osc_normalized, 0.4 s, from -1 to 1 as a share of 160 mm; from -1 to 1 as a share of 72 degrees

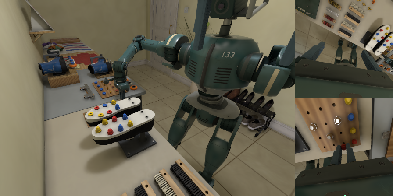R 266 -426 56, 0 1 -100, -27 -96 -1, 15. L 470 151 481, 0 0 -100, 0 -100 0, 110. Base. Camera 728 203 527, -63 -58 -52, -68 74 1

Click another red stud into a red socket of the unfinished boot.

[0.117, 0.106, 0.523, 0.000, -0.003, -0.001, 0.99, 0.000, 0.000, 0.000, 0.000, 0.000, 0.000, -1.00, 0.000, 0.000, 0.000]
